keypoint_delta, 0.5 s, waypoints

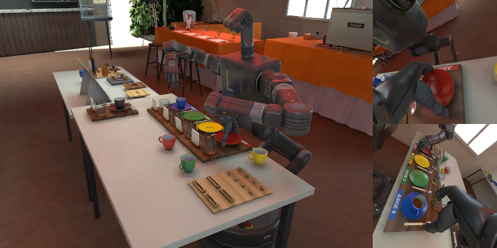R -60 468 1589, 0 100 0, 10 0 -99, 74, tips 14 2 124, 24 91 125, 6 92 126, -10 41 66, -21 39 59. L 197 573 1148, 8 100 0, -53 4 -84, 96, tips 16 16 121, 21 -109 122, 4 -109 125, -12 -106 121, -28 -102 104. Base. Camera 622, 1 40 91, 100 -1 0

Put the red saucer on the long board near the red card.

R500500500500500496499500505t500501500i500500500m500500500r500500500l500500500 L496511502512500499507499492t498491502i499511503m500507501r501505501l500500500 B500500500
